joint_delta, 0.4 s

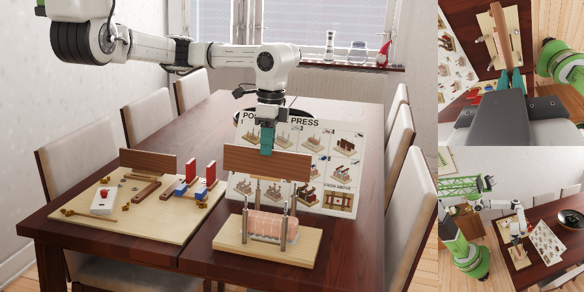R joints -14 77 88 107 -78 -96 -18, 650 -274 288, 0 1 -100, -96 -28 0, 11. Torso joints 519. Base. Camera -344 -820 694, 77 54 -33, 58 -82 2

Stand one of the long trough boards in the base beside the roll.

R512427569450590563520489 B500500500
